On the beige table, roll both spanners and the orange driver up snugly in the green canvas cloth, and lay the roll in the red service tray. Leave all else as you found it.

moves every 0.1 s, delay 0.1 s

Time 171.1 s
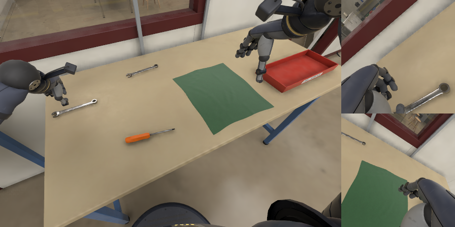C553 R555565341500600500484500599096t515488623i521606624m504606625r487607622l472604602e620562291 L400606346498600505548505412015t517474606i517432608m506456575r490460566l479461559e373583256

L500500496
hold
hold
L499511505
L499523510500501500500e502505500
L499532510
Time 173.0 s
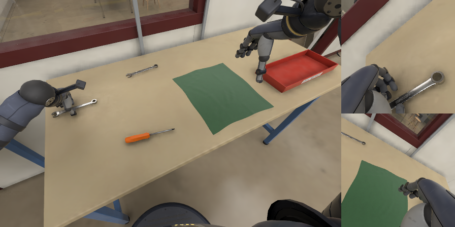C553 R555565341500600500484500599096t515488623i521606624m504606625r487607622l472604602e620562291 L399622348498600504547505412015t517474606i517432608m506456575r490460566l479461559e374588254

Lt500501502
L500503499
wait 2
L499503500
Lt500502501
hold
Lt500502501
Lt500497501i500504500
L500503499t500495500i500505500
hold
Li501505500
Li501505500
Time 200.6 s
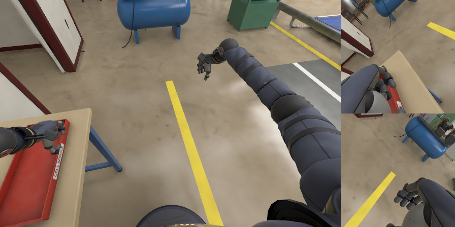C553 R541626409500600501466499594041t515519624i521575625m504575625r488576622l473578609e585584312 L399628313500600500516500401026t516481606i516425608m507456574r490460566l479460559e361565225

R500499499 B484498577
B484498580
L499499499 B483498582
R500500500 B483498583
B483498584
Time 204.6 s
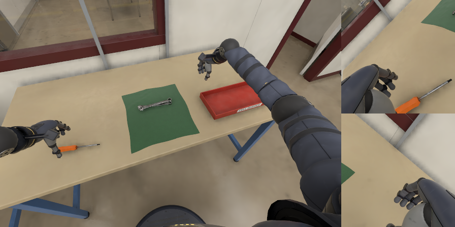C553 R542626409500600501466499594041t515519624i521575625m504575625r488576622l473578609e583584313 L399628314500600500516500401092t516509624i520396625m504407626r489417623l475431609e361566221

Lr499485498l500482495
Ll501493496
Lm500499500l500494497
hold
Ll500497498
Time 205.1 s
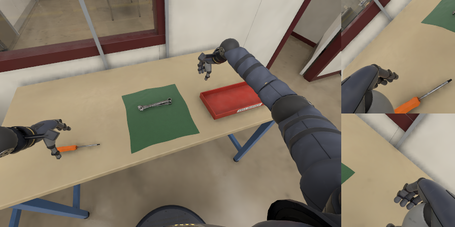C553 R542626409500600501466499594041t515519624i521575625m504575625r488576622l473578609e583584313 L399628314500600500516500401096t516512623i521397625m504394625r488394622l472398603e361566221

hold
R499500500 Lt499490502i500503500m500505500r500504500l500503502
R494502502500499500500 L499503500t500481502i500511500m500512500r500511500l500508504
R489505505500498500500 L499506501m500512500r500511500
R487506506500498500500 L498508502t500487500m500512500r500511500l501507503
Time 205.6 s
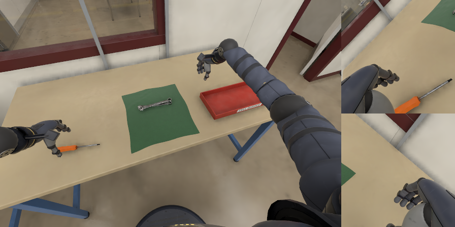C553 R540627410499600501465499594041t515519624i521575625m504575625r488576622l473578609e582584313 L399629314500600500516500401081t515499625i521406627m504402625r488401622l472401605e361566221

R487505505501498500500 L498509502t500489500i500508499m500512500r500511500l501506503
L498509501t500488500i500512500m500512500r500511500l500513503
R498501500 L498510501t500494500i500512500m500512500r500511500l500517502
L498511502501501500500t500497500i500510500m500510500r499511500
R500500500 L498512502t500498500i500505500m500505500r499505500l500504500
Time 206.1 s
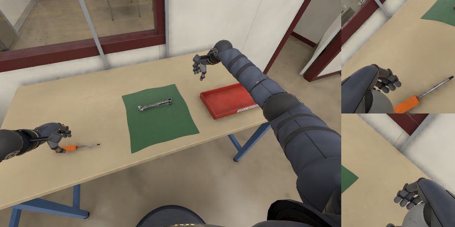C553 R536629411499600502463498593041t515519624i521575625m504575625r488576622l473578609e577584315 L398634315500600500516500401049t515484625i521420625m504420625r488418622l472420609e362569222

L498512501i500503500m500503500r500504500l500501500
L499511501t500499500r500502500
L499509501t500494499i500504500m500503500
L500508500t500498500i500501500m500501500
L500508500t499500500
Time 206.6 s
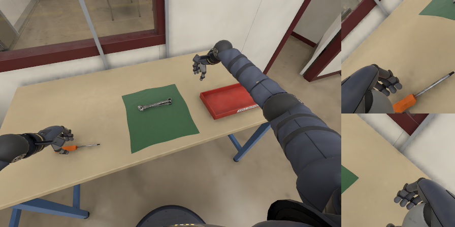C553 R536629411499600502463498593041t515519624i521575625m504575625r488576622l473578609e577584315 L397640315500600501515501401039t515480624i521426625m504425625r487424622l472422609e362572222

L500507500t500502500m500499500
L500506500
L500505500t500501500
L500504500
L500503500
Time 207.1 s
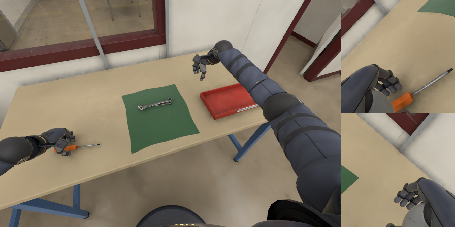C553 R536628411499600502463498593041t515519624i521575625m504575625r488576622l473578609e577584315 L397643315500600501515501401041t515481624i521425625m504425625r487424622l472422609e363574222

hold
hold
hold
L501501500
hold
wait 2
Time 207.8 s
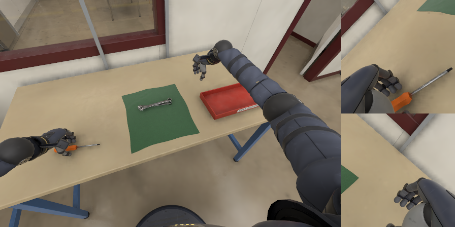C553 R536629411499600502463498593041t515519624i521575625m504575625r488576622l473578609e577584315 L398644316500600501515501401042t515482624i521425625m504425625r487424622l472422609e363574223

L500500499t500495500i500505500m500505500r500506500l500505500
hold
L500500500t500495500i500505500m500505500r500506500l500505500
Lt500496500i500505500m500505500r500506500l500505500
Lt500496500i500505500m500505500r500506500l500505500
Lt500496500i500505500m500505500r500506500l500505500
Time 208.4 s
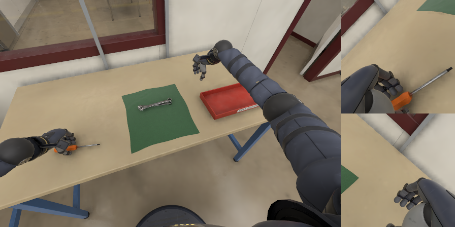C553 R536629411499600502463498593041t515519624i521575625m504575625r488576622l473578609e577584315 L398644315500600501515501401030t515476624i521431625m504431625r487431622l472428609e363574223

Lt500496500i500505500m500505500r500506500l500505500
Lt500495500i500505500m500505500r500506500l500505500
Lt499500500i500503500m500505500r500506500l500505500
L500501500i500500499m500503500r500500499l500506500
Lt500491498i500504499m500501499r500502499
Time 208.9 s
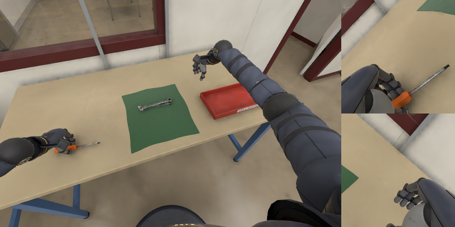C553 R536629411499600502463498593041t515519624i521575625m504575625r488576622l473578609e577584315 L398644315500600501515501401021t515474625i521437626m504438626r487440622l472437609e363574223

L500502499t501483496i500507498m500501499r500502499
Lt502479494i500509497m500502498r501502499
Li500509497m500504498r501503499
Li499511497m500505498l501501500
Lt501483495
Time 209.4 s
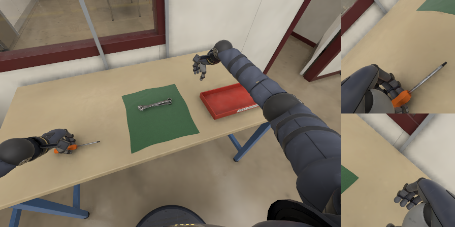C553 R536628411499600502463498593041t515519624i521575625m504575625r488576622l473578609e577584315 L397644315500600501515501401018t516471624i521437625m504438625r488440622l472441609e363574223

hold
L500502500
hold
hold
L500496500
L500490500
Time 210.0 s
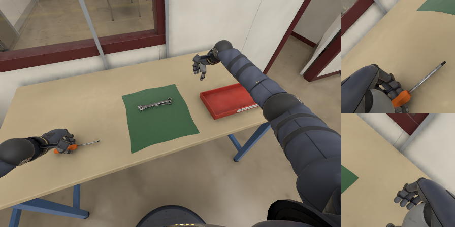C553 R536628411499600502463498593041t515519624i521575625m504575625r488576622l473578609e577584315 L397644316500600501515501401018t516471624i520438626m504439625r488440621l473442609e363574223

L500483501
L501479501
L506472504
L514469508
L528480516t499483495
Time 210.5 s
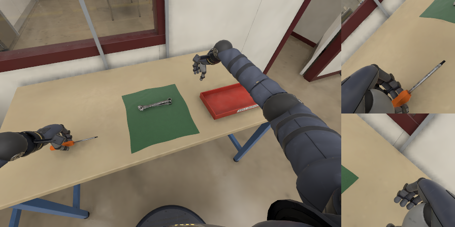C553 R536628411499600502463498593041t515519624i521575625m504575625r488576622l473578609e577584315 L399635316500600501515501401018t516471624i520438626m504439625r488441621l473442609e362571223

L540493524
L546500528500499500500
L547501528
L547501527
L547500527e531527546
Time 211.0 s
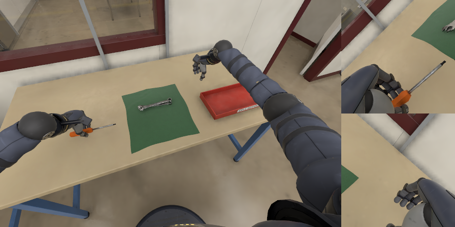C553 R536629411499600502463498593041t515519624i521575625m504575625r488576622l473578609e578584315 L418630328500600501516501401018t516471624i520438626m504438625r488441622l473442609e371590240

L547500527e533521545
L547501527e535518542
L547501527e538515540
L546501527e539511538
L546500527e540507536
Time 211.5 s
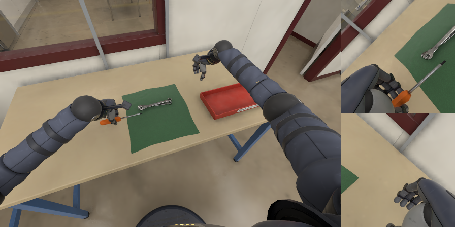C553 R536629411499600502463498593041t515519624i521575625m504575625r488576622l473578609e578584315 L443631342500600501516501401018t516471624i520438626m504438625r488441622l473442609e389602264

L546500527501499500500e541504534
L547500527e542501531
L546502526e542499528
L538509522e535500519
L527517516501500500500
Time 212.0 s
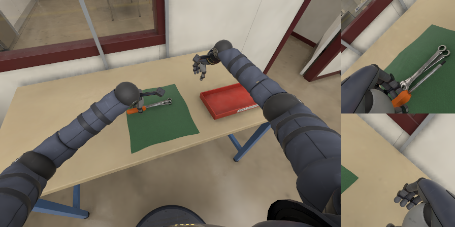C553 R536628411499600502463498593041t515519624i521575625m504575625r488576622l473578609e577584315 L468631357500600501517501401018t516471624i520438626m504438625r488441622l473442609e412603282

L514522508
L504524502
L500520500
L499515499
hold
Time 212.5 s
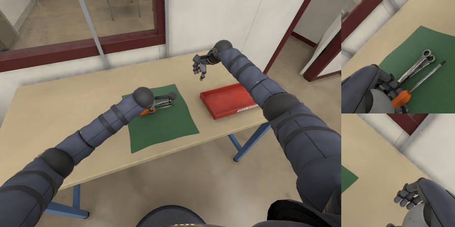C553 R536628411499600502463498593041t515519624i521575625m504575625r488576622l473578609e578584315 L476642362500600501517501401018t516471624i520438626m504439625r488441622l473442609e420606283

hold
L500500500
hold
R497500500t500497500i500503500m500503500r500503500l500503500 Lt499487496i500508497m500503499r500502499
R485501498 Lt500496499i500503499m500501500r500501500
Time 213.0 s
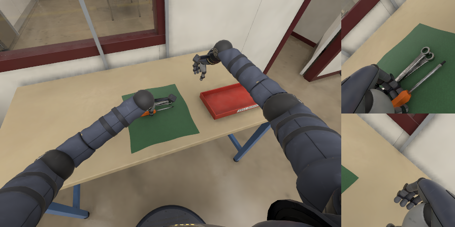C553 R536628411499600502463498593041t515519624i521575625m504575625r488576622l473578609e577584315 L476644362500600502517502401018t516471624i520438626m504439625r488441622l473442609e420607283

R470502496t500497500 L500499500t500501500i500499500m500499500r500499500l500499500
R456503494 Lt500502500i500498500m500498500r500498500l500497500
R450504494 L499497500t500503500i500497500m500496500r500496500l500496500
R447504494500499500500 L500489500t500503500i500496500m500495500r500495500l500495500
R449505494 L499481501i500495500r500493500l500493500
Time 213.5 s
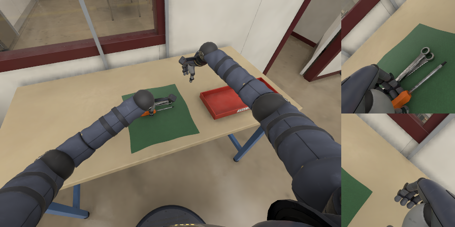C553 R519630409499600502463498593047t515516624i521578625m504578625r488579622l473580609e569586317 L476643362500600502517502401023t516474624i520436626m504436625r487438622l473439609e420606283

R456504494 L493475506t500508500i500490500m500491500r500490500l499485500
R466503495 L484474514500499500500t500502500i500496500m500496500r500494500l500491500
R481501498 L474482523t500508500i500491500m500491500r500490500l500487500e491484509
L468493530500498500500e490484508
L465499533r500494500
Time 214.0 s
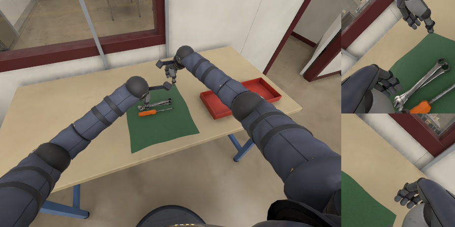C553 R499632407499600502462498592047t515516624i521578625m504578625r488579622l473580609e555586318 L470633367500600502518502402038t515480624i520427626m504427625r487427622l472425610e417601286

L465500533500498500500
L465499532
L467499530501499500500
L472500525501499500500
L478500520
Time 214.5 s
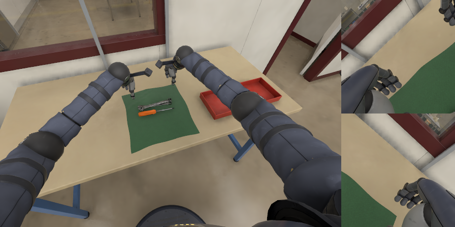C553 R499632407499600502462498592047t515516624i521578625m504578625r488579622l473580609e555586318 L451632384500600501520501402048t515485624i520421626m504422625r487421622l472419610e415594290

L488500511500499501500
hold
hold
hold
R499508499499499499500 L501509499500501499500
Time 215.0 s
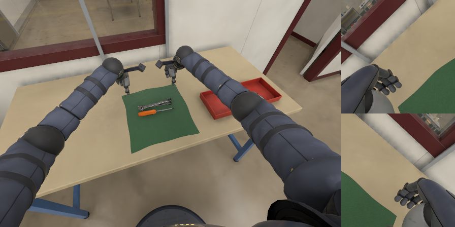C553 R499632407499600502462498592047t515516624i521578625m504578625r488579622l473580609e555586318 L445632390499600501522501402048t515485624i520421626m504422625r487421622l472419610e416591292

R498516498498498499500 L501517500499503499500
R498522498 L501522500
R499522499500499500500 L501521500499502500500
R500519498500499500500 L501519499
R500514499 L501513499
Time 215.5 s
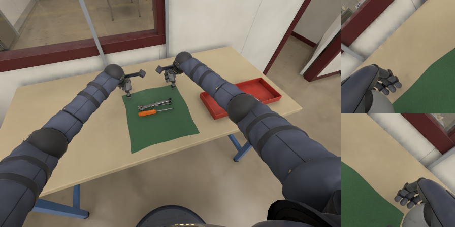C553 R499640406500600500460500592047t515516624i521578625m504578625r488579622l473580609e553588317 L445640390500600500518500402048t515485624i520421626m504422625r487421622l472419610e418594291

R500507500 L500507500
hold
L500500500
Li501500500
hold
R500502500 L500502499
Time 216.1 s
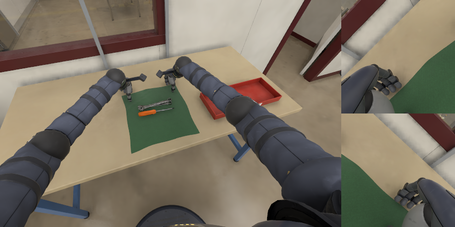C553 R499644406500600500459500591047t515516624i521578625m504578625r488579622l473580609e551589317 L446644390500600500518500402048t515485624i521422626m504422625r487421622l472419610e419595291

R500504500 L500504499
R500505500 L500506500
R500506500 L500508500
R500508500 Lt499499500
R500509500
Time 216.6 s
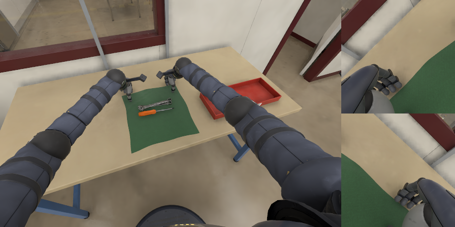C553 R498645407500600501460499591047t515516624i521578625m504578625r488579622l473580609e551589317 L445644391500600500518500402048t515485624i521421625m504422625r487421622l472419610e419595292

R500510500i500501500 Li500501500
Rt500504501i500496500m500496500r500496500l500496500 Lt500496500i500505500m500504500r500504500l500503500
R500509500i500495500m500495500r500495500l500495500 L499509500t500495500m500505500r500505500l500504500
Rt501505500r500495500l500495500 Li500505500r500505500
Rt501505500i500495500m500495500r500495500l500495500 Li500505500m500505500r500505500l500504500
Rt501505500i500495500m500495500r500495500l500495500 Lt500495500i500506500m500505500r500505500l500504500
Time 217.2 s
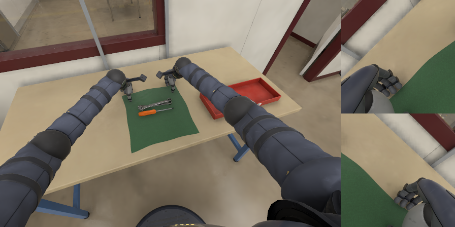C553 R498645407500600500459500591041t514517625i521574625m504574625r488575622l473576609e550589318 L446644391500600500518500402043t515484624i521424626m504427625r487426622l472422609e419595292

Rm500495500r500495500l500495500 Lm500505500r500505500l500504500
Rt501506500i500495500m500495500r500495500l500495500 Lt501500500i500506500m500505500r500505500l500504500
Rt501506500i500495500m500495500r500495500l500495500 Li500507500m500505500r500505500l500504500
Rt501507500i500495500m500495500r500495500l500495500 L499510501m500505500r500505500l500504500
Rt501508500i500494500m500495500r500495500l500495500 L499510500i500507499m500505500r500505500l500505500
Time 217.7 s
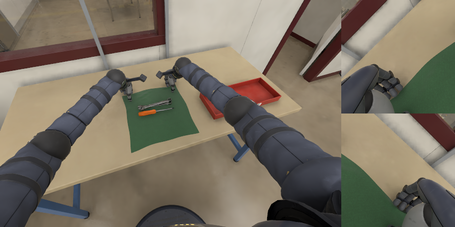C553 R498644407500600500459500591034t514518625i521568626m504566625r488567622l472568609e550589318 L446644391500600501518501402037t515483624i521429626m504434625r487433622l472428609e419595292

Ri500494500m500495500r500495500l500495500 Lt500499500i500508499m500505500r500505500l500505500
Rt501509499i500494500m500495500r500495500l500495500 Lm500505500r500505500l500506500
R501509502t501510499i500494500m500495500r500494500l500495500 Li500505500m500505500r500505500l500506500
Ri500494500m500495500r500494500l500495500 Li500505500m500505500r500506500l500506500
Rt501507500i500493500m500495500r500494500l500495500 L499509500m500505500r500506500l500506500
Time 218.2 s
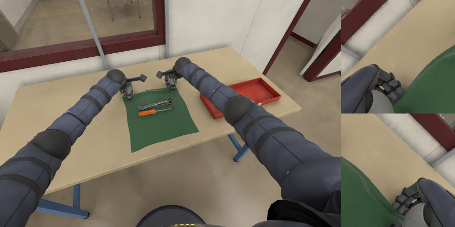C553 R498644407500600500459500591021t514523625i521560626m504559625r488559622l472560609e550589318 L446644391500600501518500402029t515483624i521437625m504442625r487441622l472437610e419595292

Rt501506500i500493500m500495500r500494500l500495500 Li500505500m500505500r500506500l500506500
Rt500506500i500492499m500495500r500494500l500495500 L499509499i500506500m500505500r500506500l501506500
Rt500507500i500491498m500495500r500494500l500495500 Li500506500m500505500r500506500l501506500
Rt500507500i500493498m500495500l501495500 Li499508499m500506500l500506500
Rt500503499i500497499m500499499 Li499509499l500505499
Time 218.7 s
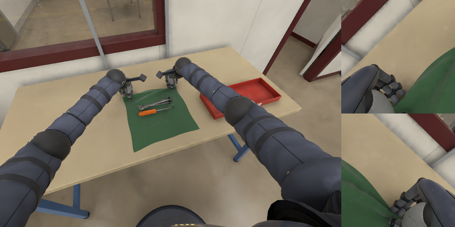C553 R498644407499600501459499591005t515531625i521552626m504552626r487550622l472553609e550589317 L446644391500600501518501402023t515483624i522441627m504449626r487450622l472446610e419595292

Rt500511497i500493498m500496498 Li499509499
Rt501518494i499491496m500494497 Li500508499
Rt501522493i499489495m501493497 Lt501490499i500505498m500501499
Lt501483498i500506498m501502499
Lt502478496i499506497m501504498
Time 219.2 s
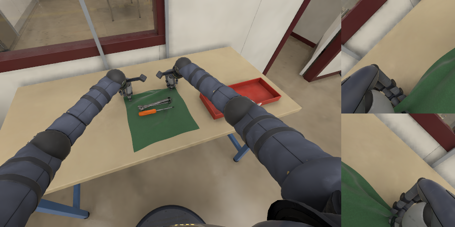C553 R498644407500600501459499591000t516534624i522548625m503551625r488548622l473549609e550589318 L446644391500600501518500402013t515481624i521452625m504454625r487452622l472451609e419595292

Lt502479496i499508497
Ri496491496 Lt501485496i499507497
Lt501487497
Ri497490496
Lt501486496i500508496
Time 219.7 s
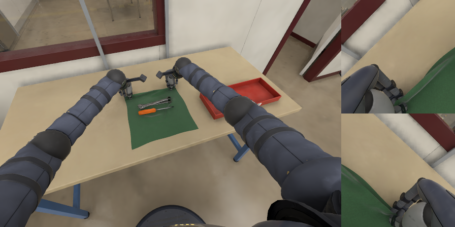C553 R498644407500600500459499591000t515535624i520549625m505549625r488548622l473549609e550589318 L446645390500600500518500402000t516468623i520454624m505456624r487453622l472451609e419595292

hold
hold
hold
R503501498 L499500499i497508497
R504494495 L500493495
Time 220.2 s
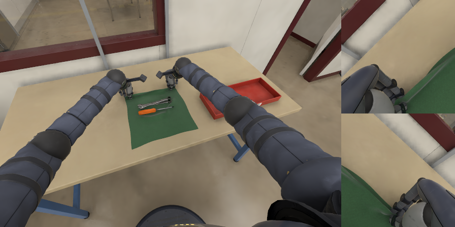C553 R498644407500600500459499591000t515535624i521548625m505549625r488548622l473549609e550589318 L446645390500600500518500402000t516467623i523454624m505456624r487453622l472451609e419595292

R506489490 L503487490500499500500
R507486484500502500500 L504485483500498500500t501487496
R508486481 L504486480500498500500i499509496
R508489483499502499500 L504489482500498500500
R506495490 L502495489
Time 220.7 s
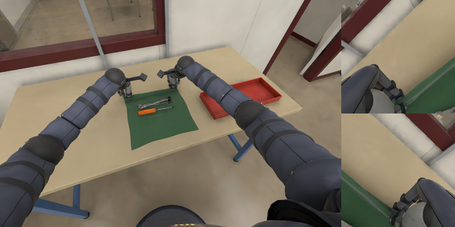C553 R501639400500600500461500592000t515535624i521548625m505549625r488548622l473549609e561592315 L447639383500600500520500402000t515467623i520453624m505456624r487453622l472451609e414597288

hold
hold
R501500501
R502498499 L500499498
R505493491501500501500 L503496489501500501500
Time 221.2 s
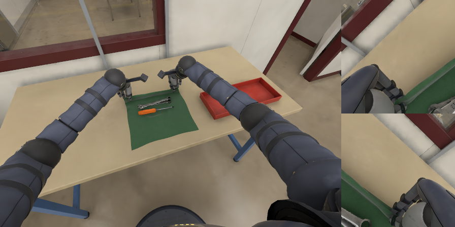C553 R502638397501600499462501593000t515535624i521548625m505549625r488548622l473549609e564593314 L448638380500600500521500402000t515467623i520453624m505456624r487453622l472451609e413598286

R507489481502500501500 L505493479
R509488474 L507492473501500501500
R510491472501500500500 L508494471
R511496471 L508499471500500500500e489507487
R511501471 L509503471e490507487
